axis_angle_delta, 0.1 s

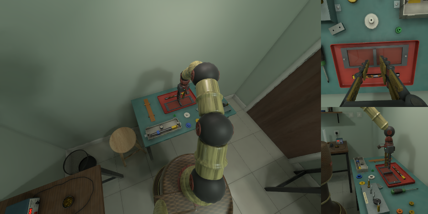R 713 -115 842, 0 0 -100, -21 98 0, 35. Base. Camera 51 179 1745, 54 -8 -83, -15 -99 0

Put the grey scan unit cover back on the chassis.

position: 0.1 0.1 -0.1
base: 0.0 0.0 0.0
